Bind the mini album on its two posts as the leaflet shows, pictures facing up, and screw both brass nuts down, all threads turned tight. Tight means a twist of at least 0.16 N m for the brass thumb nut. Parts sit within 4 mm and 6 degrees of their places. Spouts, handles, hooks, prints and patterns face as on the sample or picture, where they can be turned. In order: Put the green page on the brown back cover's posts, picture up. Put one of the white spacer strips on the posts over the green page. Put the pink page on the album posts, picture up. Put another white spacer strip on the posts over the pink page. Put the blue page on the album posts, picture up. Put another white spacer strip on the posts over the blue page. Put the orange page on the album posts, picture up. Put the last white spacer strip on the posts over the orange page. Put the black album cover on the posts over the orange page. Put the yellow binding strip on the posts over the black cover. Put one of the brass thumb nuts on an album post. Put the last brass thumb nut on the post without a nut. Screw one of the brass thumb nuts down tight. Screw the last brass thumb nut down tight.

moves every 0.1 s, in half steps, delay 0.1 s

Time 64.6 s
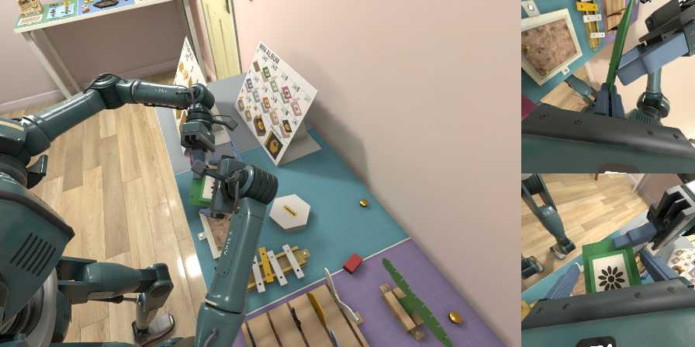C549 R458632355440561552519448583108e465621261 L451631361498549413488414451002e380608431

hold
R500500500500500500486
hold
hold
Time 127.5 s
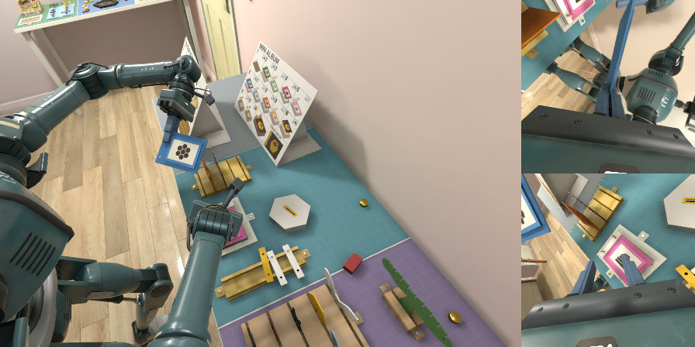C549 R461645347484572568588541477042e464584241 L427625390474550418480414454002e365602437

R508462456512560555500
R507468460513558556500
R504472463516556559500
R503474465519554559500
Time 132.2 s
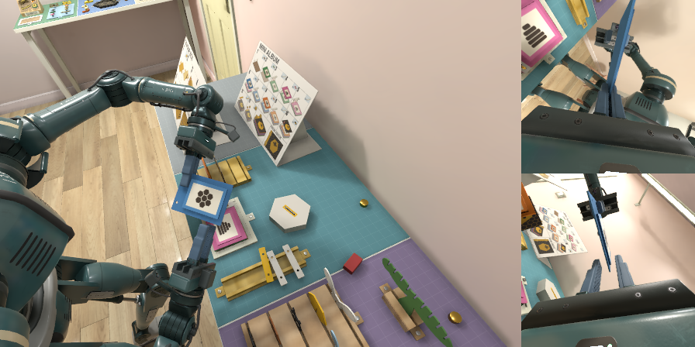C549 R461633330533448579479414452026e416660217 L445627352474551418480414453002e390602425

R508486521
R506488520
R505492513
hold
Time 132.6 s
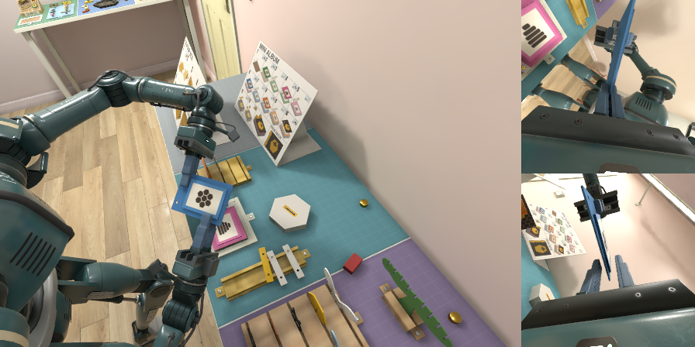C549 R463630335533448579479414453026e418663222 L445627352474551418480414453002e390602425

hold
R500500500500500500495
hold
R500500500500500500495
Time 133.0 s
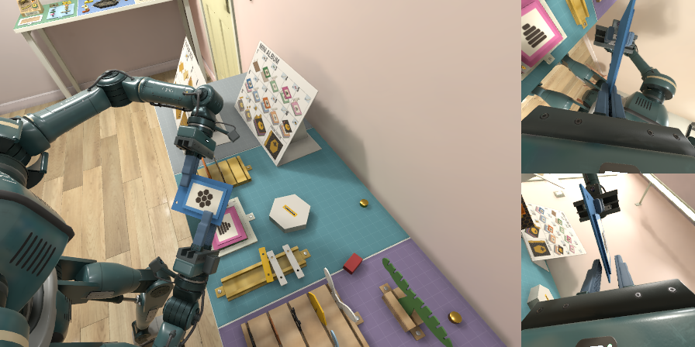C549 R464630335533448579479414453021e418663222 L445627352474551418480414453002e390602425

R500500500500500500495
hold
R500500500500500500495
hold
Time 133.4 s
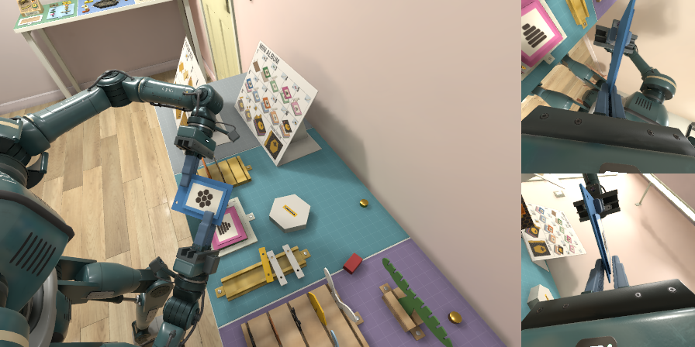C549 R464630335533448579479414453011e418663222 L445627352474551418480414453002e390602425

R500500500500500500497
hold
R500500500500500500497
hold
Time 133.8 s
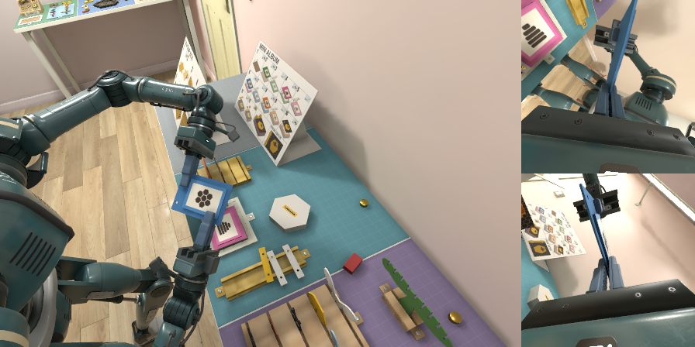C549 R464630335533448579479414453006e418663222 L445627352474551418480414453002e390602425

hold
R500500500500500500505
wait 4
L500500500500500500524
hold
hold
hold
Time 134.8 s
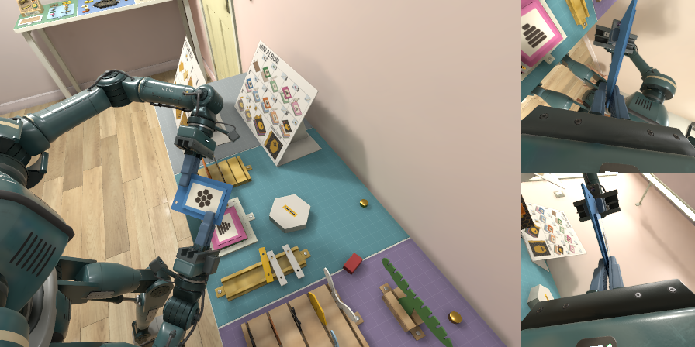C549 R464630335533448579479414453005e418663222 L445627352474551418480414453015e390602425

hold
hold
L503496508
L506486522
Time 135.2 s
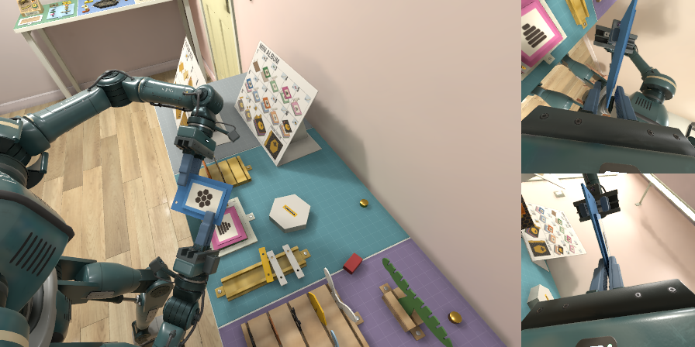C549 R464630335533448579479414453005e418663222 L445626352474551418480414453026e390602425

L511478535
L513476542
Re508496497 L510480534
Re522486491 L505490515
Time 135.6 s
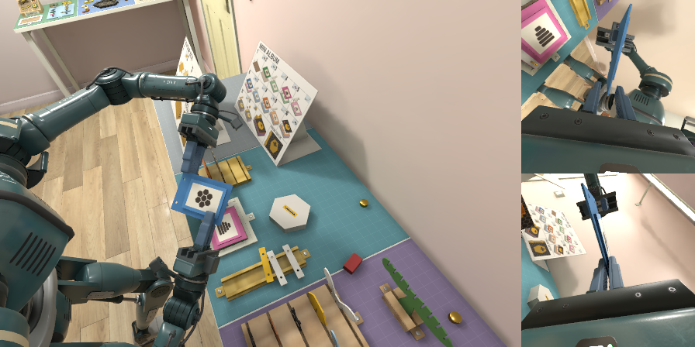C549 R464630335533448579479414453005e418663222 L448622360474551418480414453026e389601425

Re534476488
R500502500e538470486
Re542468487 L500500500
Re543466489
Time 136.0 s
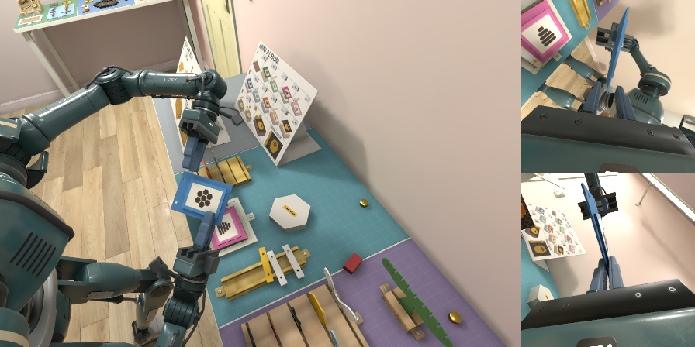C549 R463630335533448579479414453005e424659220 L448621361474551418480414453026e390600425

Re544464491
R499500499e542462493
R500504500497502500500e531470496 L502498504
R500510500494508503500e507492498 L505492513
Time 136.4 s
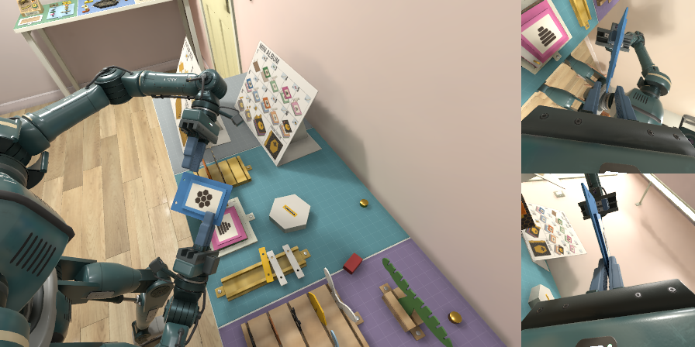C549 R463630335533448579479414453005e433651218 L448621361474551418480414453026e390600425

R499516504492516506500 L505488518
R497524506488522507500 L503492511500500497500
R499528507485526510500 L502500504500502492500
R500530506483528512500 L500504500500504486500
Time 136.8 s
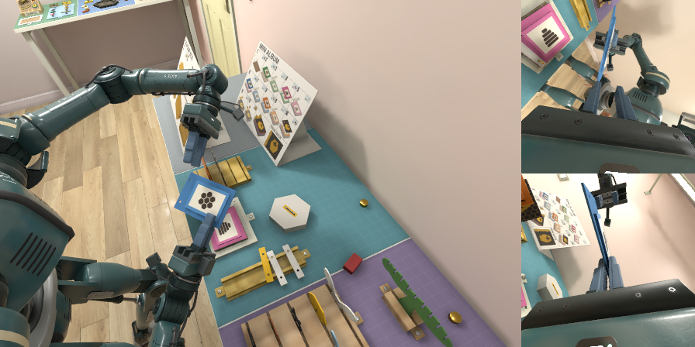C549 R463634336546456577478410462005e431653219 L449620363475551418479414454026e390599425

R499530504482528511500 L500508500501506482500
R496530504483530509500 L500510497502508477500
R499532504483530509500 L498514496502510474500
R499532504482528511500 L497522494500510470500
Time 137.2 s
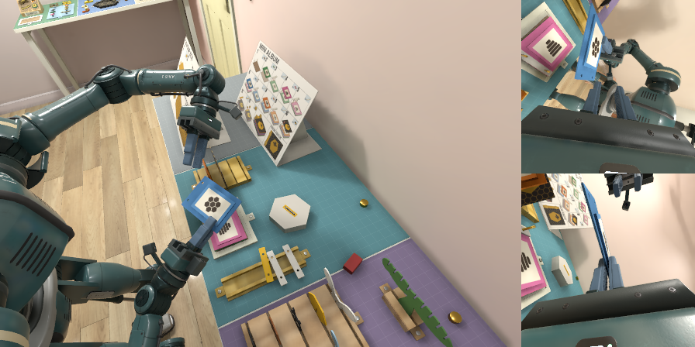C549 R463641337565470570479405478005e421662223 L449621363478555419464419455026e389600426

R497532503482528511500 L495530490500510470500
R496532504482530511500 L494536489502510469500
R497532503482530511500 L493540488500512467500
R497532503482528511500 L490548485500512467500
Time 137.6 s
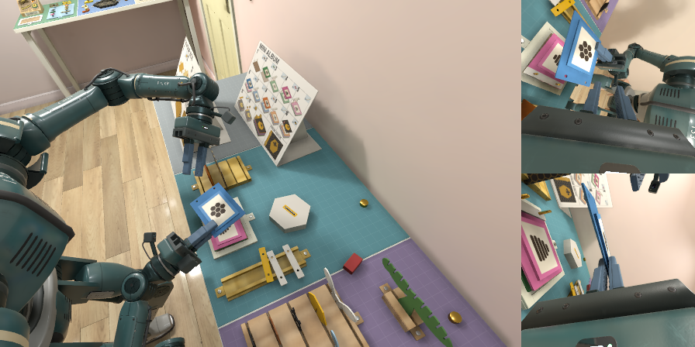C549 R463648338581485557485401495005e414669231 L448628361485560421443430458026e385603428

R496530502483526512500 L489554482500510470500
R496528502486524509500 L489556482502508472500e482524508
R497528500488520507500 L488558481502508474500e483522506
R499530501492514506500 L488556481501508479500e485522505
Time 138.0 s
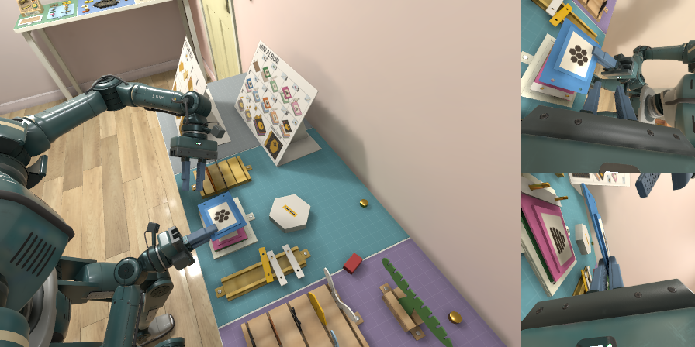C549 R462655338591497542492401509005e407674241 L445640357493563422426445463026e381608430

R499532501494508503500 L489548482499506483500
R500532500499504501500 L493536488501504487500
R500526500 L494524492501502493500
Re506498497
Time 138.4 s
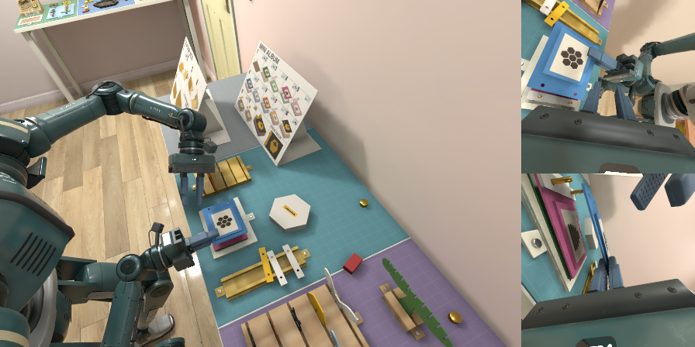C549 R461661338593501537496401513005e404675245 L443649354497563423418454466026e378613431

L500504500
hold
L500500500
hold
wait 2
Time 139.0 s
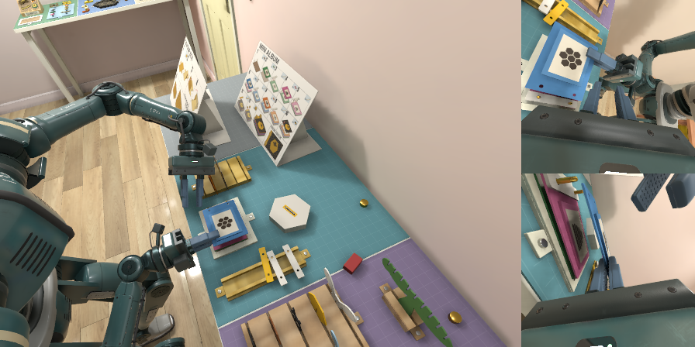C549 R461662338593501537496401512005e404675244 L443650353497563423418454466026e378614431

hold
R495504511
R491506522500498500500
R492508520
R496512513500498500500
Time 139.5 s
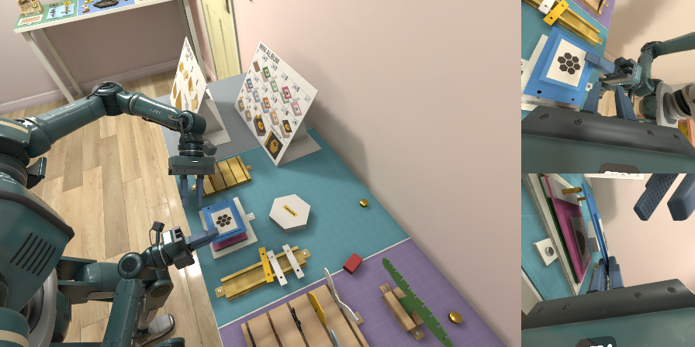C549 R460663341593501538496401512005e404675246 L443650353497563423418454466026e378613431

R497516506
R499516501
R500516500
R500514500
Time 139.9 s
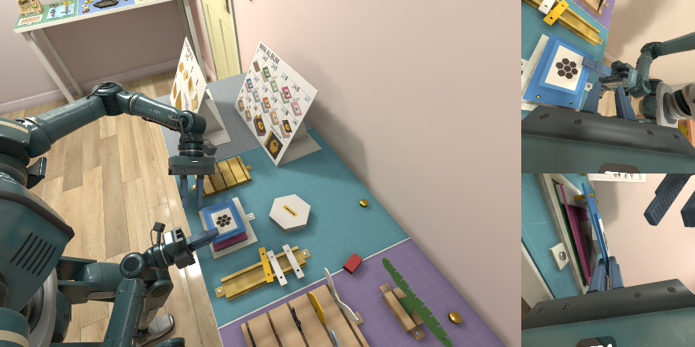C549 R460666342592500538495401512005e404675247 L443650353497563423418454466026e378613431

R500510500
hold
hold
hold
R500504500
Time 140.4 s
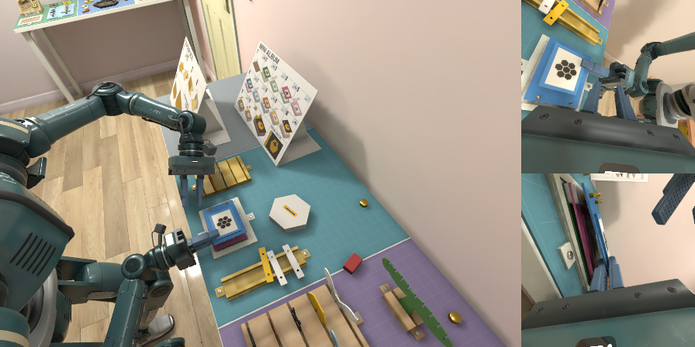C549 R460668342592500538495401512005e403675247 L443650353497563423418454466026e378613431

R500508500
hold
R500502500500500500510
hold
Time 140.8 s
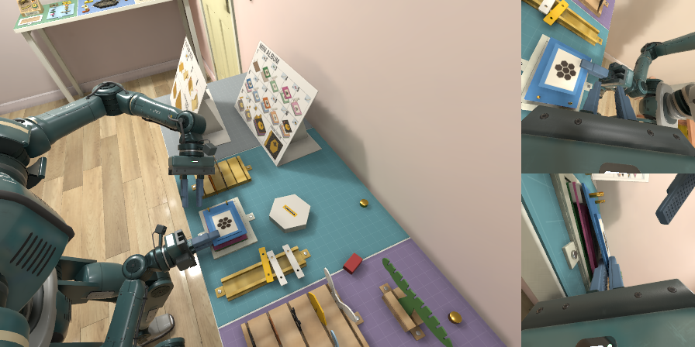C549 R460669342592500538495401512005e403675247 L443650353497563423418454466026e378614431

hold
R500502500
R497502500 L500500503501500499500
R490502496e505498494 L498494520507502496500
R478504491e508496488 L496488540514502494500
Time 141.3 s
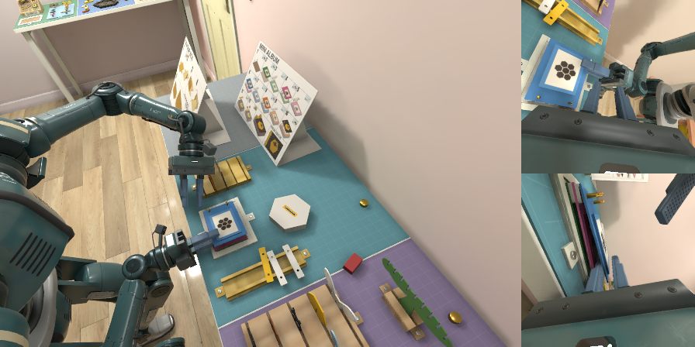C549 R460669342592500538495401512015e403675247 L443650354497564423418454466026e378613431

R473508488e514496485 L495484555522504494500
R471510487e518496487 L494482565527504492500
R468508487e519494488 L494482571528506491500
R468494487e518494489 L494484577529506492500
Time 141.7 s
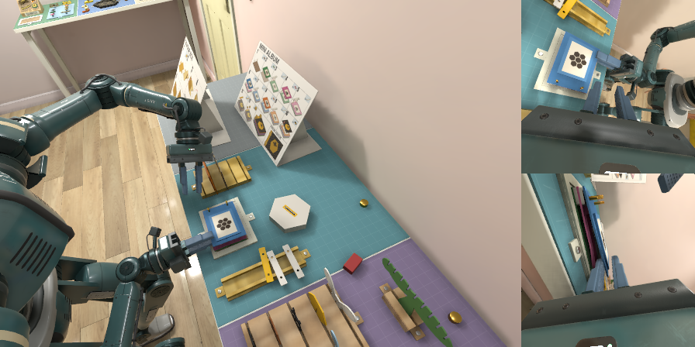C549 R455669340592500538495401512015e406674244 L442647364499574433415464462026e375608433

R478462491e514496497 L494486577531506490500
R487434493497494497540e514496494 L494490579531504490500
R491424497492476485540e538480465 L493494578531506490500
R493428502488454472540 L494498579531506490500
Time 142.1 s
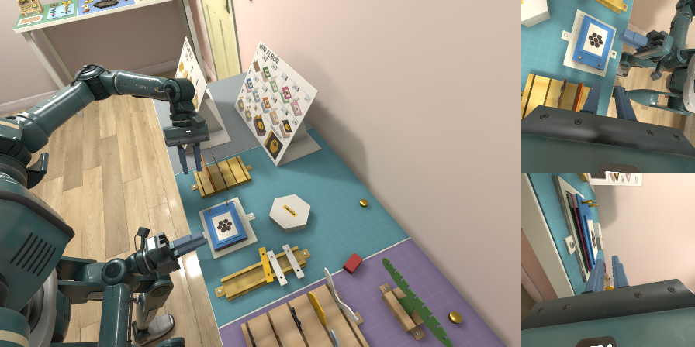C549 R450662338592500540495401513017e409673243 L441644381502587451411479459026e370601436

R494442503485438464540 L494504579531506490500
R494458503483432460540 L494510579531504490500
R496468502483430457540 L494512574528504491500
R494472500483432457540 L495512564524504492500
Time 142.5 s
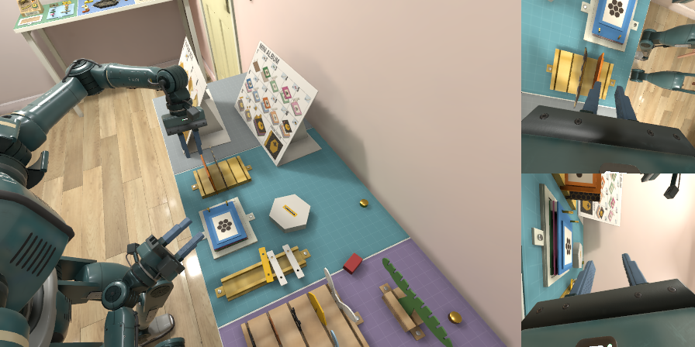C549 R449649339567487573465407515054e426660225 L439644398507596471409495460026e364599437

R494478497486442459540 L499508545518504495500
R496484496489450465535e544422467 L500504530513502495500
R498486496490456466500e552420483 L499504521508500497500
R501486493490458464500
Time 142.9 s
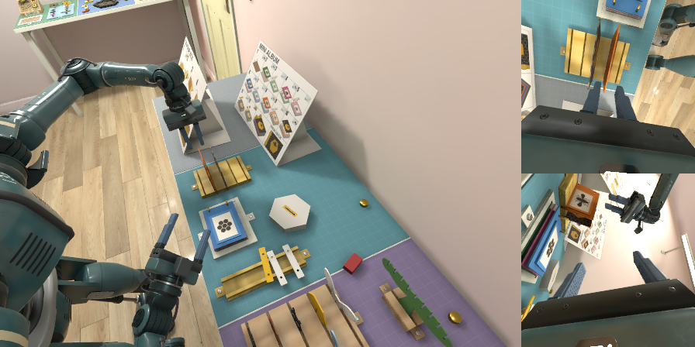C549 R448644338523482595435424501091e438641212 L439646409511598485408504462026e361598438

R503484491490460461500
R504482490491460456500 L500500500
R508480488494458445500
R515480484496456434500
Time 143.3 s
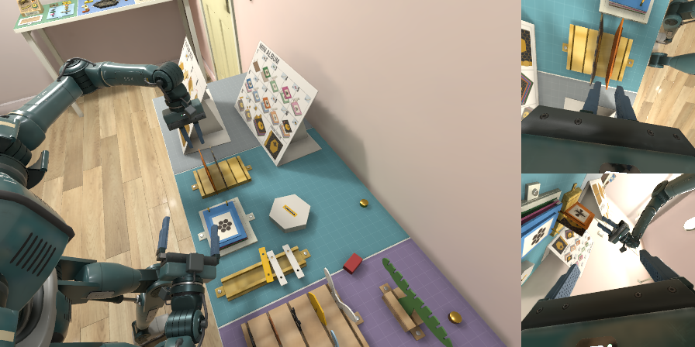C549 R448640337489486599418445484107e449622212 L439646410512598486408506462026e360598438

R521484481499460428500
R526488481500464424500
R532494481503468421500
R536500482506472421500
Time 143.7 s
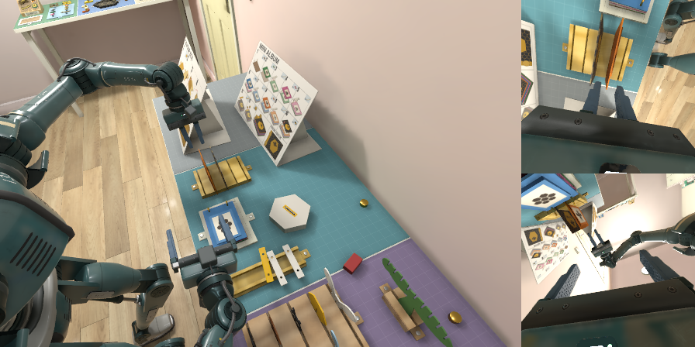C549 R452637333458502591409491459107e456607216 L439646410512598486408506462026e360598438

R540508483509476420500
R543514483507476419500e510472512
R545522484504476419500e507470512
R548528487502478419500e506474511
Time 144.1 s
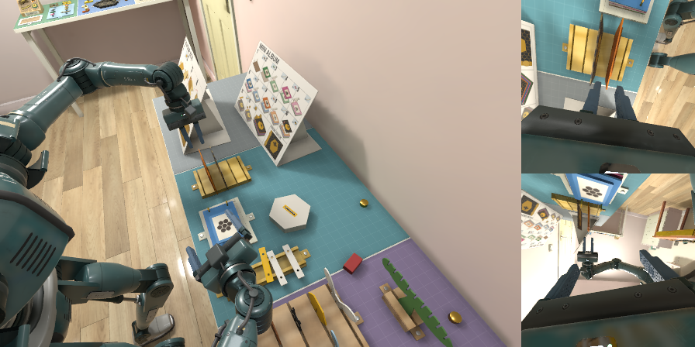C549 R461638329450527582430543443107e458600219 L439646410512598486408506462026e360598438

R551534487496480419500e503472508
R551538487490482420500e502466507
R549540488485484420500
R549540488479488420500
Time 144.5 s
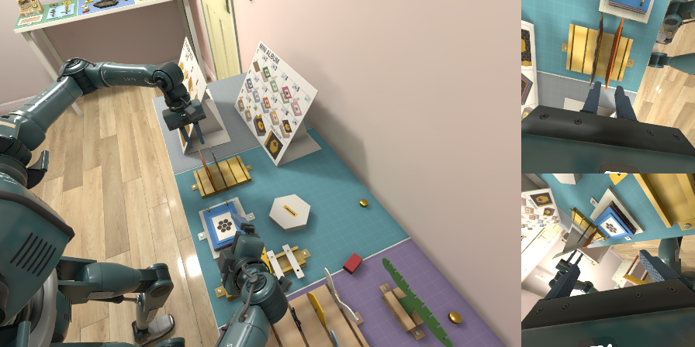C549 R471645326463556574474571434107e459594221 L439646410511598486408505462026e360598438

R548542487473492420500
R545540487469496425500
R541532489470498436500
R535524489473500447500
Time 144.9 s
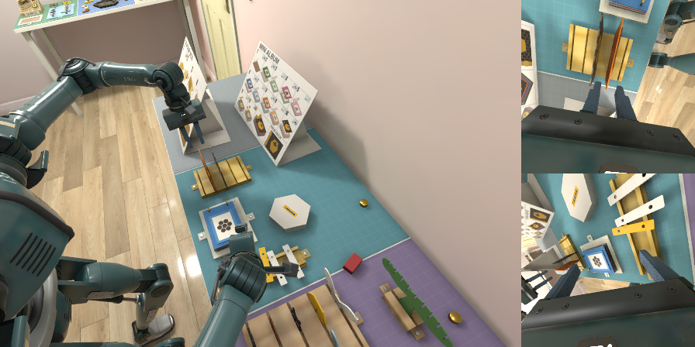C549 R481654324498580560518559421107e459582225 L439646410512598486408506462026e360598438

R531522488474502451500
R527522489473502453500e506472552
R527522492471504451500e518522533
R529520492471506451500e525548526
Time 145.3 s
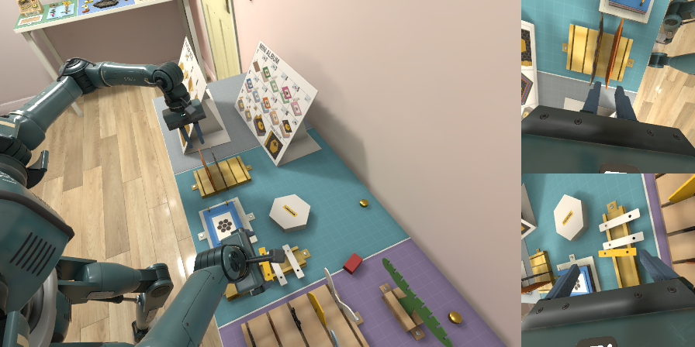C549 R487659322530586543536531412107e459569238 L439646410512598486408506462026e360598438

R528514496474504454500e525554526
R521508498480504462500e521550522
R513506498489502479500e512532511
R504502498e503510506 L500500500
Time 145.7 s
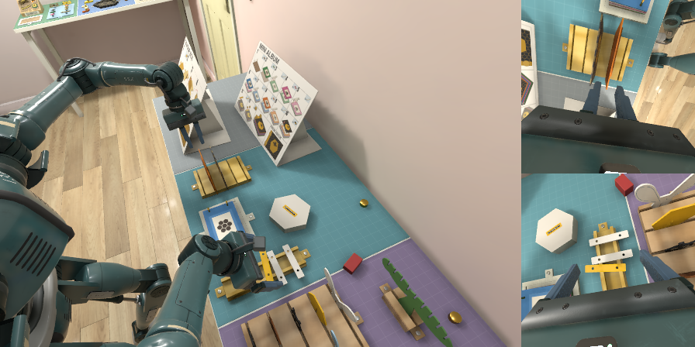C549 R493663320557578525537503407107e464579243 L439646410512598486408506462026e360598438

hold
hold
hold
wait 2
R507516504e504520501 L501516499
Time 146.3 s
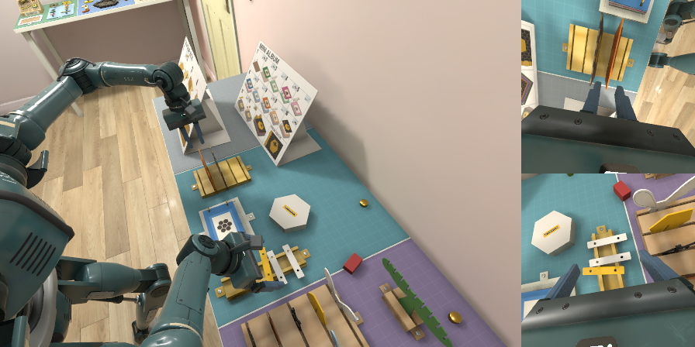C549 R493663320560577524537500407107e464580244 L439646410512598486408506462026e360598438

R514530508e509542503 L501534496
R517536508499502499500e510552501 L503544497
R514530508e508548500 L503540497e504506501
R511526505 L503538500
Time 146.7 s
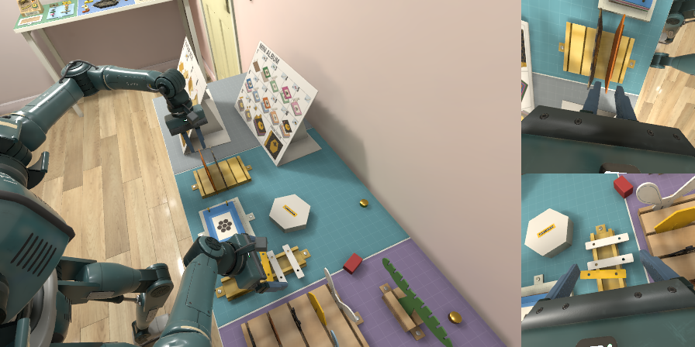C549 R496668321560576523537500407107e466587244 L439652410512598486408506462026e360600438

R510522504 L503536500
R506514503 L501536501
L501530501
L500518500
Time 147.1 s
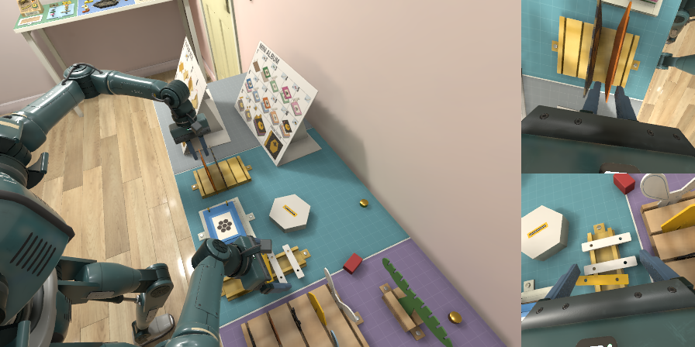C549 R498673322560576523536499407107e467593245 L440660410511598486408505462026e361602438

hold
hold
R500500500500500500485 L500500500500500500474
hold
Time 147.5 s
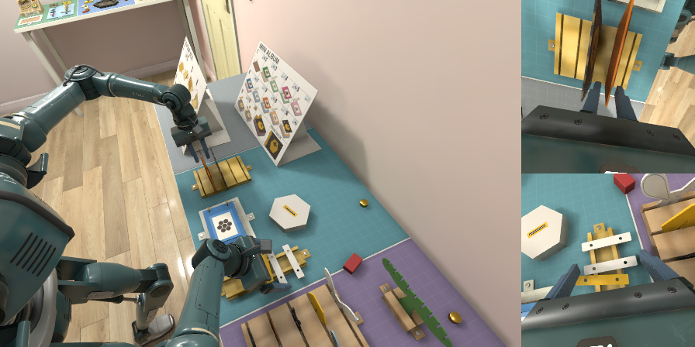C549 R498673322560576523537499407107e467593245 L440662410512598486408506462026e361603438

hold
hold
R500500500500500500497
hold
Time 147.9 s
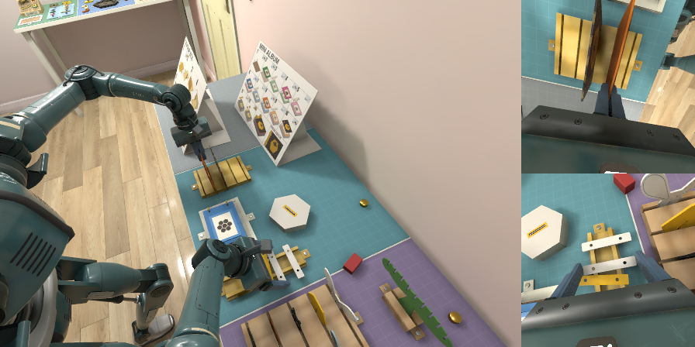C549 R498673322560576523537499407094e467593245 L440662410512598486408506462002e361603438

hold
hold
R499474499 L499474499
R494448500500498500500 L496444499
R483436512500488500500 L494414497
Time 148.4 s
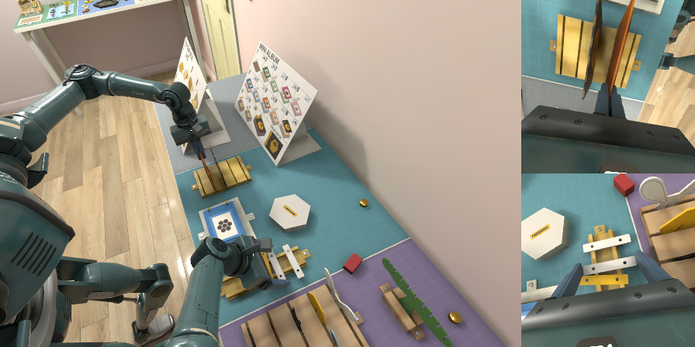C549 R498669322560576523537499407093e466592244 L440659410512598486408506462002e361603438

R474444522500476500500e491462486 L494400497
R470466532500466500500 L494392497
R469488536500462500500 L493396496499498504500
R467498538501462501500 L490424490489490512500
